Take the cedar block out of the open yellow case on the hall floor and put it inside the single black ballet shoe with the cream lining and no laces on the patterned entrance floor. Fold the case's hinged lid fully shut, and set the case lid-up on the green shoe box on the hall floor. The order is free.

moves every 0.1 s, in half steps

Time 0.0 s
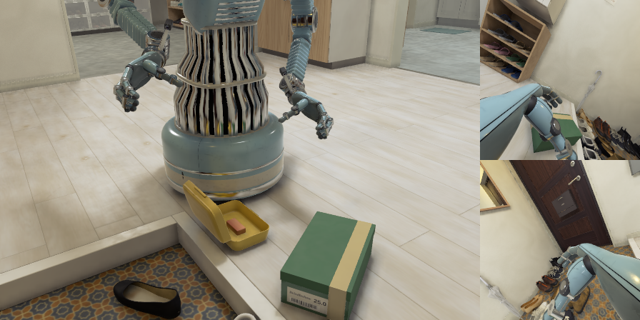C525 R447559484571539442435504424108t516523626i525655627m507655627r489656622l472656603e400512595 L541603537437535431426498567108t516477626i525345627m507345627r489344622l472344603e558541648

hold
R500504500 L500504500e487504504
R500514500e494504489 L498514502e473512506
R500518500e492506487 L500518502e469516508
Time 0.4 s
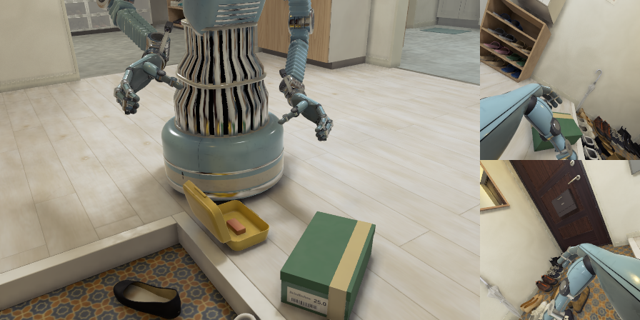C525 R447561484571539442436504424108t516523626i525655627m507655627r489656622l472656603e400512594 L541605537436535431426498567108t516477626i525345627m507345627r489344622l472344603e555542648

R500512500e495504491 L502512500e473512506
R500502500 L502502498e483504504
hold
hold
hold
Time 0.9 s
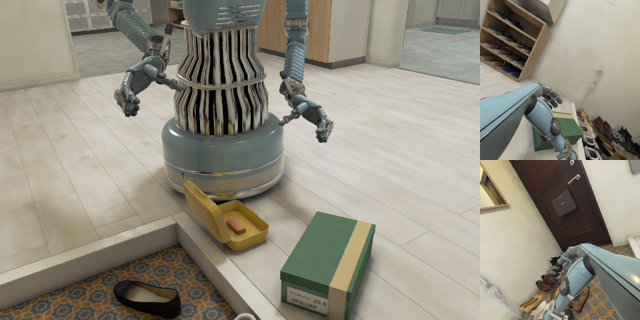C525 R447562484571539442435504424108t516523626i525655627m507655627r489656622l472656603e399513593 L541606537437535431426498567108t516477626i525345627m507345627r489344622l472344603e552544649

R501500504498498500500t500501500i500499500m500499500r500499500l500499501 L500498500500500498500
R513502520495486495500t500508502i500488500m500488500r500488500l501493503 L508490501504502488500
R525508538491472491500t500510502l500491503e492472513 L518482505507504477500
R526518542493466491500t500511500i500488500m500488500r500488500l500490501e470464482 L523480505508504471500
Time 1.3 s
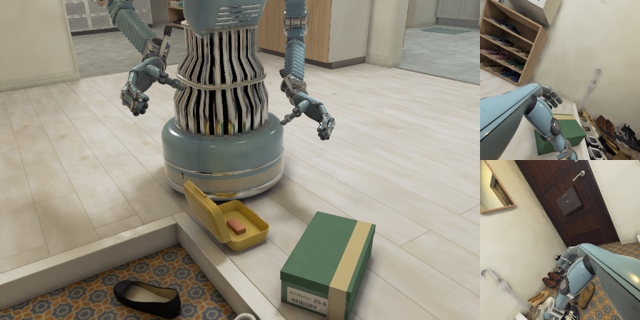C525 R450562488578534448444502417100t516529628i525646627m507646627r489646623l473649607e399510595 L543604538439542433427503568108t516477626i525345627m507345627r489344622l472344603e550543651

R523526538497462493500t500511500i500488500m500488500r500488500l500489500e455464449 L523480505508504471500
R518528529501462494500t500511499i500495500m500495500r500495500l500493500e448464426 L522478503508504471500
R515532522505462497500t500507500i500495500m500495500r500495500l500496500 L520480503508504471500
R514534516510462499500i500497500m500497500r500497500l500498499 L521480505508504471500
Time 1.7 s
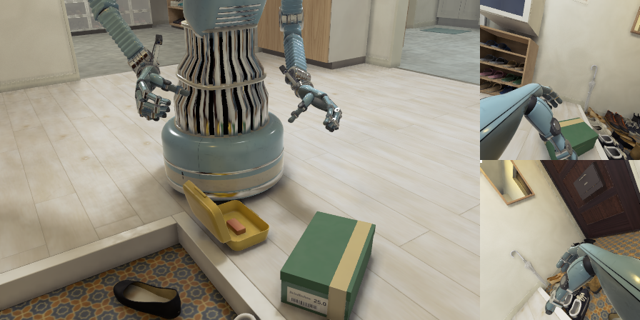C525 R455568496591531472469504405080t516540629i525637627m506637627r489637622l473639607e389503581 L548601539448559438431514571108t516477626i525345627m507345627r489344622l472344603e546540655

R512534512514464502500t500504499 L521478505506504471500
R511534508515468506500t500501500i500499500m500499500 L520480503508504473500
R509534507519470511500t500505500i500496500m500498500 L520480503508504473500
R509534507522472515500t500501500i500499500m500499500 L522480503506504471500
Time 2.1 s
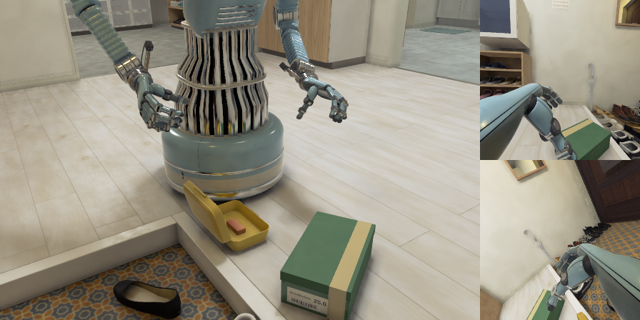C525 R458576499593536499493515401073t516544628i525633627m506634627r489634622l473637606e383497563 L553597540461573444438524575108t516477626i525345627m507345627r489344622l472344603e541538658

R507534505524474518500t500505500i500496500m500497500 L521480505508504471500
R508532503523478520500t500499500i500502500m500501500 L519480505508504471500
R508532501523484524500m500501500 L520480503508504471500
R508530501523488526500t500498500 L520482503508502473500
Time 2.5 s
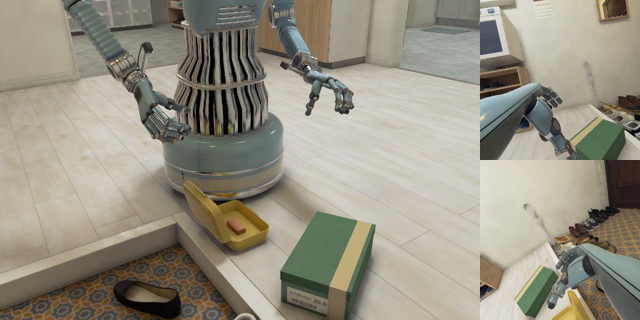C525 R459584501586547522506533406071t516545628i525633627m506633627r489634622l473637606e381493553 L559593541477583449447533578108t516477626i525345627m507345627r489344622l472344603e537536659

R508526503521490525500 L518482503506502475500
R509524505518494527500e540592643 L518484505506504475500
R505526507520498529500e559608624 L518484505508504473500
R499532504519502535500 L519482505508504471500
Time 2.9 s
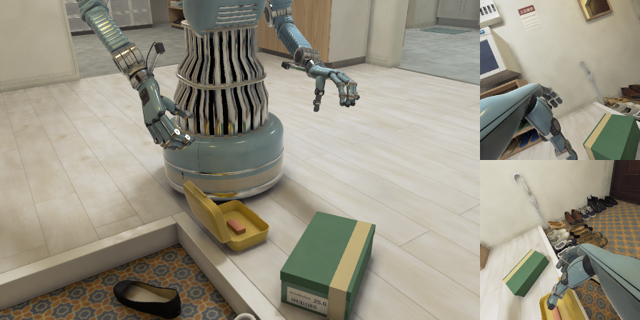C525 R460590503574558534502548413072t516545628i525633627m506633627r489634622l473637606e389509575 L564590542493589454456538581108t516477626i525345627m507345627r489344622l472344603e534535659

R503534505517504535500 L520482503508504471500
R506530503513506536500 L520480503508504473500
R506530503511508536500 L518482503508504473500
R505530505509510536500 L514488504505504481500
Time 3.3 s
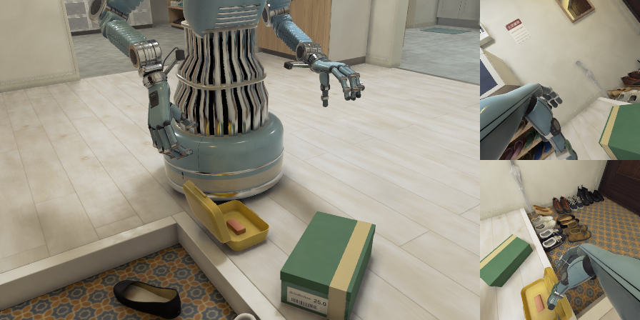C525 R460598503559571538484556419072t516545628i525633627m506633627r489634622l473637606e399525578 L569586542511591460468542585108t516477626i525345627m507345627r489344622l472344603e532535660

R507530505507512535500
R507530505503514535500 L500500500500500498500
R507532505499516534500
R509532505497516534500 L500500500
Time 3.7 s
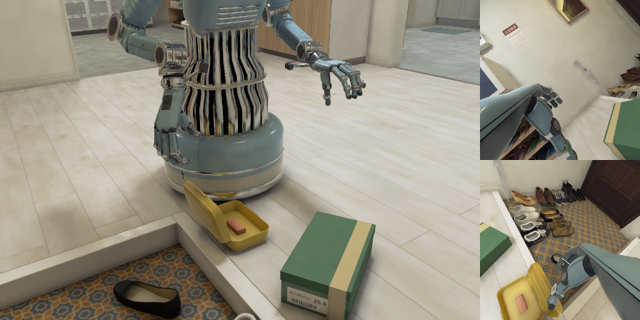C525 R461605504543584534460551424072t516545628i525633627m506633627r489634622l473637606e411538578 L569585543514591460470542586108t516477626i525345627m507345627r489344622l472344603e531534660

R509532505495516532500
R507534507491518531500
R507534507489518531500e551532497
R507534507487518531500e531526478
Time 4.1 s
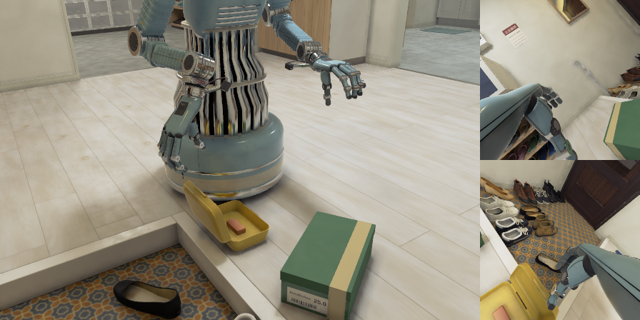C525 R461612504526593524439535429072t516544628i525633627m506633627r489634622l473637606e424546579 L570585543514591460470542586108t516477626i525345627m507345627r489344622l472344603e532534660

R507536505484518528500e528524472
R505538505482518526500e530524472
R505542505480518525500e535524471
R505552505481516521500e534524464
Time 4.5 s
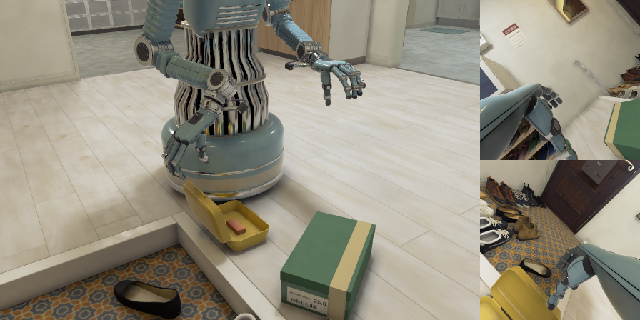C525 R462621505508599509424512436072t516544628i525633627m506633627r489634622l473637606e430552572 L570585543514591460470542586108t516477626i525345627m507345627r489344622l472344603e532534660

R503566505484512516500e534524463
R502552502488508510500e526516475
R502522500
hold
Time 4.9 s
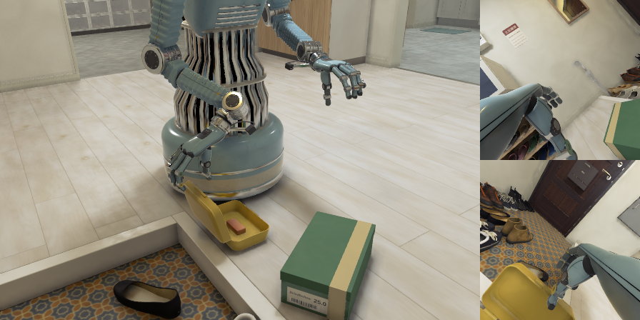C525 R462631505499600499420499440072t516544628i525633627m506633627r489634622l473637606e436555567 L570585543514591460470542586108t516477626i525345627m507345627r489344622l472344603e532534660

hold
R497522492500498498500t500502500i500498500m500498500r500498500l500497500
R498546484500494500500t500505500i500495500m500495500r500495500l500494500
R500556486e511508465
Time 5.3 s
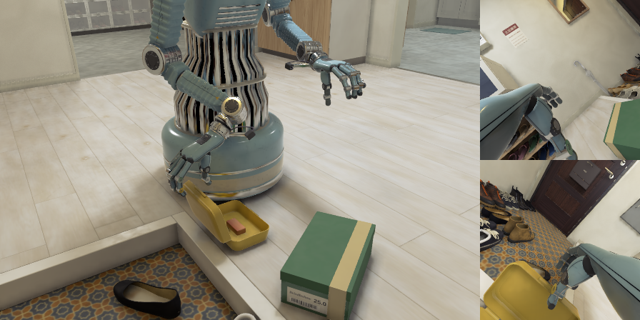C525 R462636503500600500421500439069t516546628i525631627m506632627r489632622l473634606e437556565 L570586543514591460470542586108t516477626i525345627m507345627r489344622l472344603e532534660

R499554496t500505500i500495500m500495500r500495500l500495500e510508461
R498554500t500505500i500495500m500495500r500495500l500495500e515508470
R500552500t500505500i500495500m500495500r500495500l500495500
R500532500t500499500i500495500m500495500r500495500l500495500
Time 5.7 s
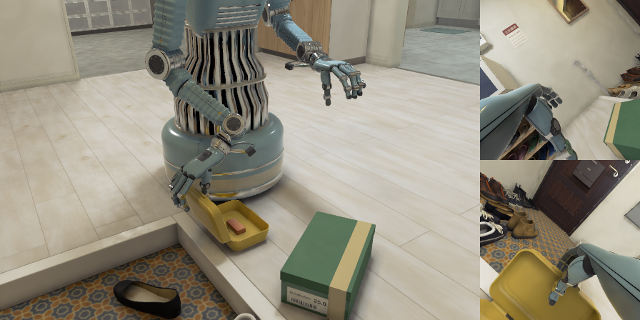C525 R461648502499600499421499438056t516552628i525625627m506625627r489626622l473627606e441558558 L570586543514591460470542586108t516477626i525345627m507345627r489344622l472344603e532534660

Ri500495500m500495500r500495500l500495500
Ri500495500m500495500r500495500l500494500
Ri500495500m500495500r500495500l500494500
Ri500495500m500495500r500495500l500495500
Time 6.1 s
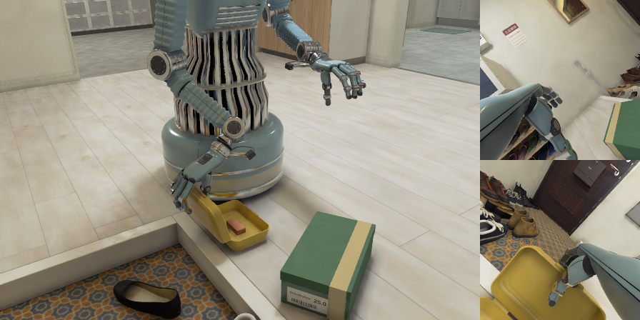C525 R461649502500600500421499438053t516550628i525619627m506619627r489620622l473620606e442558558 L570585543514591460470542586108t516477626i525345627m507345627r489344622l472344603e532534660

Ri500495500m500495500r500495500l500495500
Ri500495500m500495500r500495500l500495500
Ri500495500m500495500r500495500l500495500
Ri500495500m500495500r500495500l500495500
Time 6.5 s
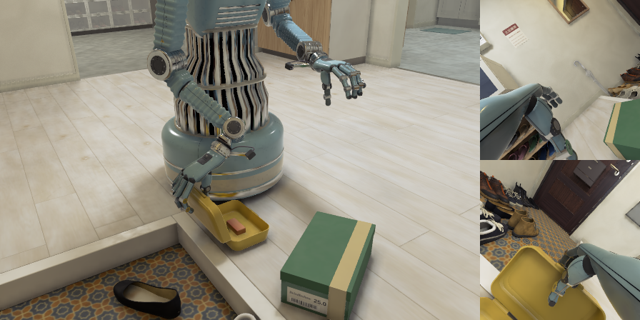C525 R461649502500600500421499438047t516550628i525613627m506613627r489614622l473614606e441558558 L570586543514591460470542586108t516477626i525345627m507345627r489344622l472344603e532534660

Ri500495500m500495500r500495500l500495500
Ri500495500m500495500r500495500l500495500
Ri500495500m500495500r500495500l500495500
Ri500495500m500495500r500495500l500495500
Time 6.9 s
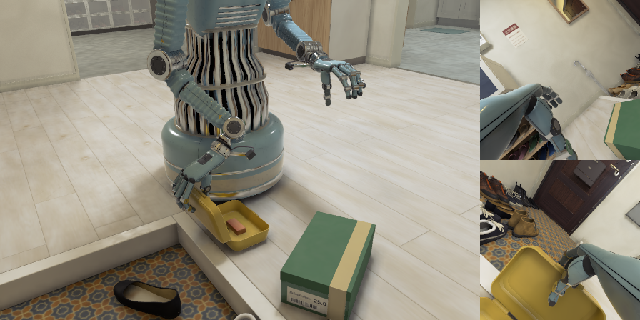C525 R461649502500600500421499438040t516550628i525607627m506607627r489607622l472608606e441558558 L570585543514591460470542586108t516477626i525345627m507345627r489344622l472344603e532534660

Ri500495500m500495500r500495500l500495500
Ri500495500m500495500r500495500l500495500
Ri500495500m500495500r500495500l500495500
Ri500495500m500495500r500495500l500495500
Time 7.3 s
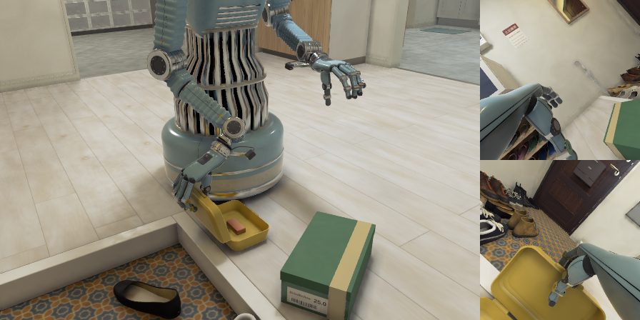C525 R461649502500600500421499438034t516550628i525601627m506601627r489601623l472602606e441558558 L570586543514591460470542586108t516477626i525345627m507345627r489344622l472344603e532534660

Ri500495500m500495500r500495500l500495500
Rt500493499i500495500m500495500r500495500
Rt499500500i500501500m500501500r500496500
Rt500533496i499498499m500500499
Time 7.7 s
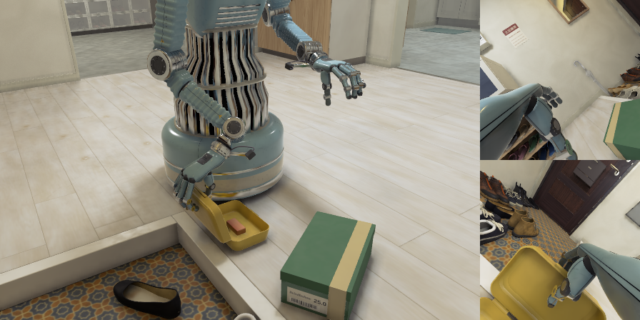C525 R461649502500600500421499438032t516547628i525596627m506596627r489595622l472597606e441558558 L570585543514591460470542586108t516477626i525345627m507345627r489344622l472344603e532534660

Rt501543493i499494497m500498498
Rt503543489i498489496m500494498
Rt501505499i500499500m500500501l500498500
Rt500505498i499492498m500498500r500497499l500499500
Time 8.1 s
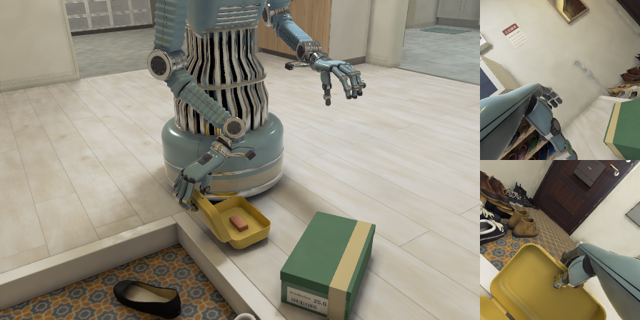C525 R461650502499600499421499438000t517581625i525598627m506596627r489595623l472597606e442558558 L570586543514591460470542586108t516477626i525345627m507345627r489344622l472344603e532534660

Rt501512494i498486495m500495498r500496498l501498500
Rt501516492i497484494m500494497r500496498l501498500
hold
hold
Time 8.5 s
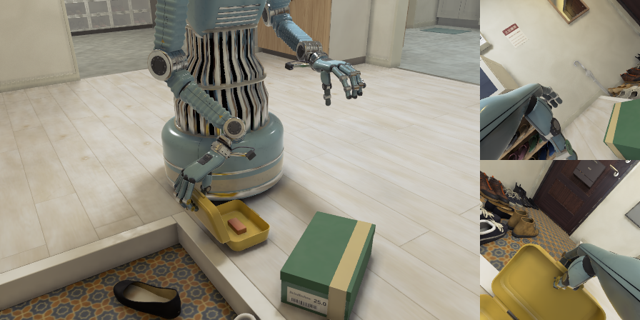C525 R461650502499600499421499438000t517580625i524596627m507595626r489593622l473596606e442558558 L570585543514591460470542586108t516477626i525345627m507345627r489344622l472344603e532534660

R500462500
R502426498502498498500
R511408492502488498500e448482513
R525402481500476498500e450482499
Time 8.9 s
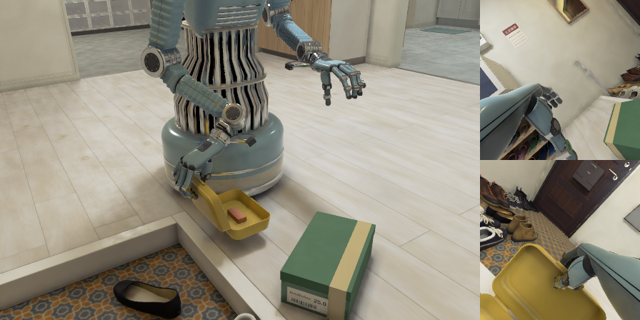C525 R463637501499600500424499435000t517580625i524596627m507595626r489593622l473595606e435556561 L570586543514591460470542586108t516477626i525345627m507345627r489344622l472344603e532534660

R545410470500470498500e466488485
R564426463500466498500e486498472
R575444458500464498500t501513494e498504461
R575458458500462500500e504504456
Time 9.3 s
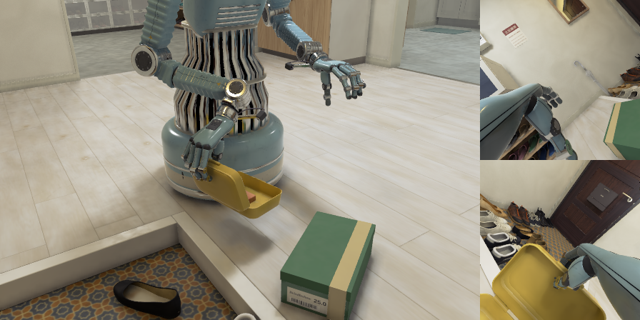C525 R475620494499600500442499419000t517580625i524596627m507595626r489593622l473595606e431555555 L570586543514591460470542586108t516477626i525345627m507345627r489344622l472344603e532534660

R575470458500462498500e507502453
R575476458500462498500
R575482460502462498500
R570484464502462498500
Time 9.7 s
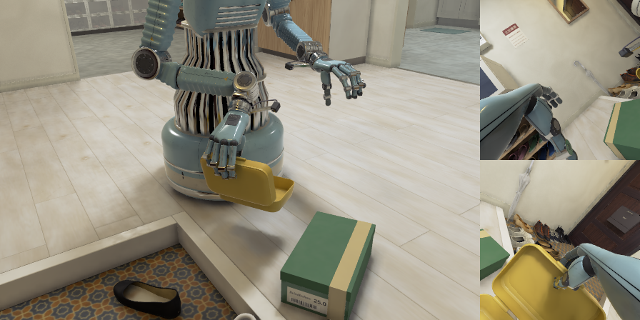C525 R491615484499600500467499405000t517580625i524596627m507595626r489593622l473595606e433556545 L570586543514591460470542586108t516477626i525345627m507345627r489344622l472344603e532534660

R570488466500462498500
R569490468500462498500e508494447
R567492469502464498500e508492445
R567494469502464498500e510490449
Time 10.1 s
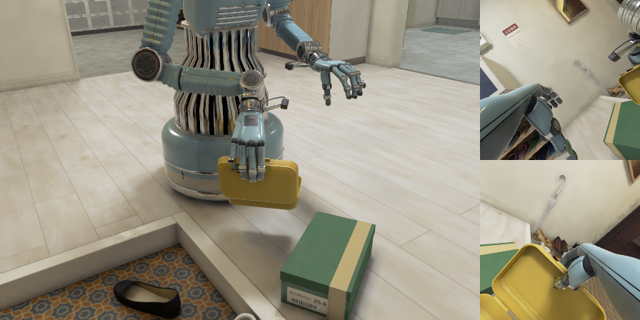C525 R506613477499600499495499400000t517580625i524596627m507595626r489593622l473595606e435555534 L570586543514591460470542586108t516477626i525345627m507345627r489344622l472344603e532534660

R567496471502462498500e511490451
R567496473502462498500t500513494m499495498r500497499l500498499e511488449
R566496475502462498500e514488447
R568496476502462498500e520486448
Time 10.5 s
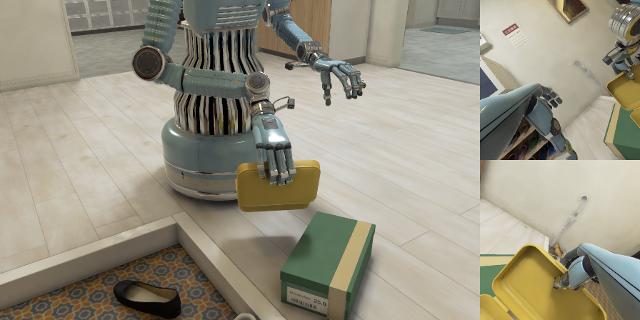C525 R521613470499600499524500403000t516580625i524596627m506594626r489593622l472595606e438553523 L570586543514591460470542586108t516477626i525345627m507345627r489344622l472344603e532534660

R570498478502462498500e524484449
R572498478500464498500e528482447
R572500478502464498500
R574500478502462500500
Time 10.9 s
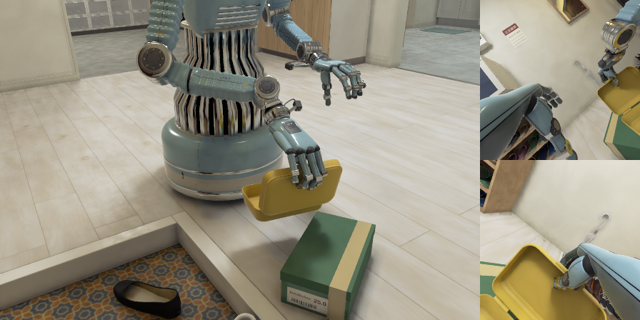C525 R537613465500600499550500413000t516580625i524596627m506594626r489593622l472595606e444549512 L570586543514591460470542586108t516477626i525345627m507345627r489344622l472344603e532534660

R578500479502462500500
R584502478502462498500t500512495r500497499
R590502477502462498500
R593504475502464500500
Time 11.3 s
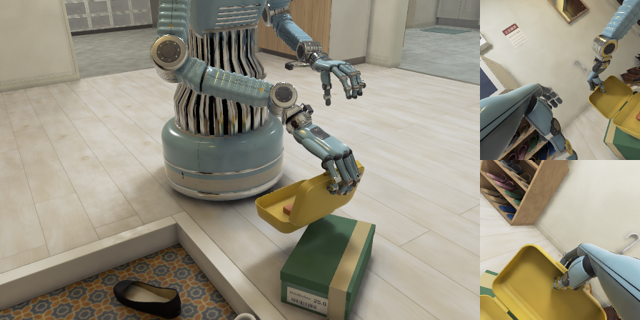C525 R555614460500600499573500432000t516579625i524595627m506594626r489593622l472595606e456544501 L570586543514591460470542586108t516477626i525345627m507345627r489344622l472344603e532534660

R593508475502468500500
R589512475502472500500
R574514478502480500500
R557514482500488500500
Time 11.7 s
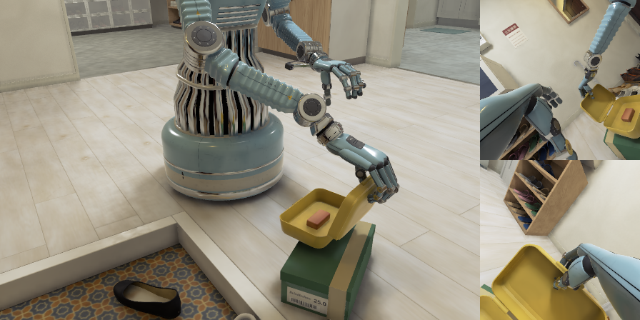C525 R573617455500600500586500449000t516579625i524595627m506594626r489593622l472595606e477536494 L570586543514591461470542586108t516477626i525345627m507345627r489344622l472344603e531534660

R536520487500494500500
R522526491
R509530495
R502526500
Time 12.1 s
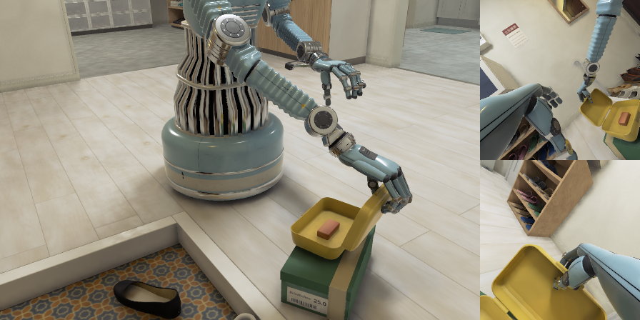C525 R579623453500600500587500451000t516579625i524596627m506594626r489593622l472595606e491534497 L570586543514591460470542586108t516477626i525345627m507345627r489344622l472344603e532534660

R500514500
R500504500
hold
hold
Rt500509496i499489496m500496498
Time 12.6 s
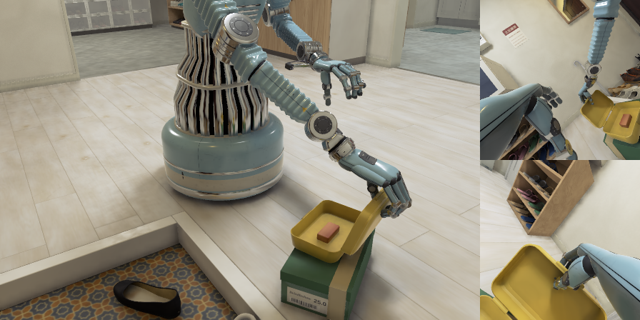C525 R579625452500600500587500451000t516579625i524595627m506594626r489593622l472595606e494534498 L570586543514591460470542586108t516477626i525345627m507345627r489344622l472344603e532534660

Rt500503499i500496499m500499500r500499500l500499500
Rt500500501i500501500m500501500r500501500l500501500
Rt500497500i500503500m500503500r500503500l500503500
Rt500496500i499505500m500505500r500505500l500504500
R500498500t500484500i500520500m500522500r500528499l499525500
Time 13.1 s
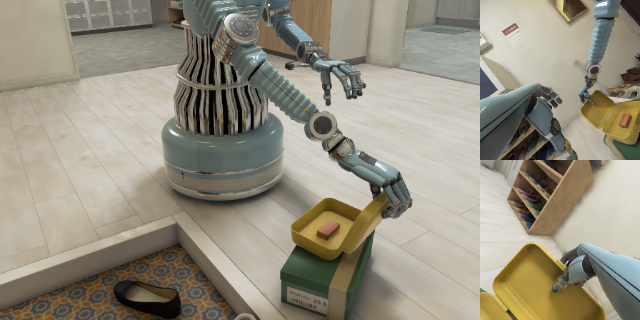C525 R578626453500600500587500451010t516573627i525601628m506598627r489596622l472598606e494534498 L570586543514591460470542586108t516477626i525345627m507345627r489344622l472344603e532534660

Rt500473499i499525499m500531499r500530499l500530500
Rt501469498i500527498r500523500l502528498
Rt501476498i500511499m500511500r500509500l502512498
Rt500482497i501501500m500500501l501503500
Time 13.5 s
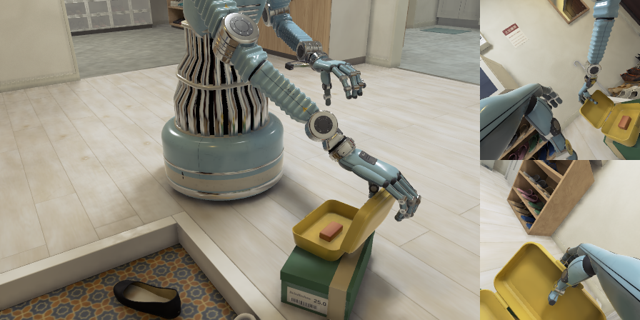C525 R579625452500600500587500451063t517549628i524629626m506628626r489625622l473629605e494534498 L570586543514591460470542586108t516477626i525345627m507345627r489344622l472344603e532534660

Rt499486497i501496501m500497501l499499501
R500500500
Rt499497498i500498500
Rt499507500i500499500
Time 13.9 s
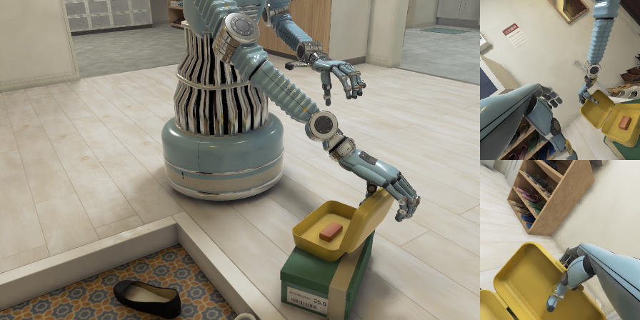C525 R579625452499600500587500451067t517542627i525625627m506625627r489625622l472628606e494533498 L570586543514591460470542586108t516477626i525345627m507345627r489344622l472344603e532534660

Rt499511500
Rt499510500
Rt500507500
Rt500504500
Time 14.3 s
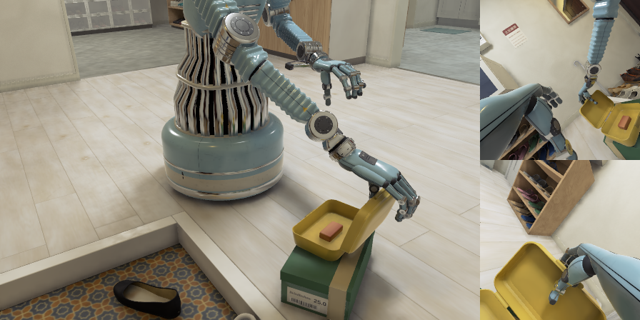C525 R579626452500600500587500451055t516553628i525624627m506625627r489625622l472628606e494534498 L570586543514591460470542586108t516477626i525345627m507345627r489344622l472344603e532534660

Rt500503500
hold
Rt500501500
hold
R500496502t500499500
R498494502
